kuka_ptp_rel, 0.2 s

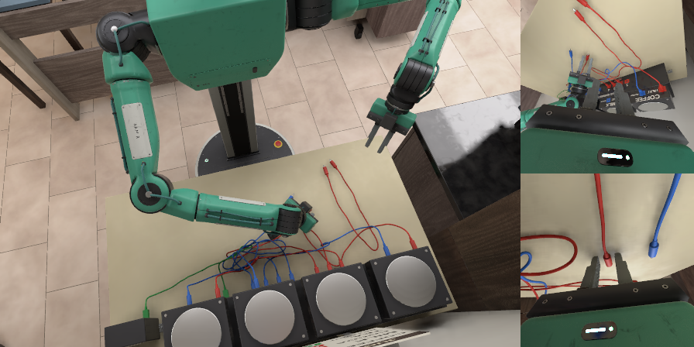R joints 64 6 -95 74 94 -58 -61, 505 152 15, -27 43 -86, -85 -53 0, 26. L joints 116 95 -120 135 88 -58 -7, 430 352 259, 36 -36 -86, 72 69 1, 26. Torso joints 758. Base. Camera 801 -32 1098, -40 5 -91, 23 97 -4

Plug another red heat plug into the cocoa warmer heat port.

; hold
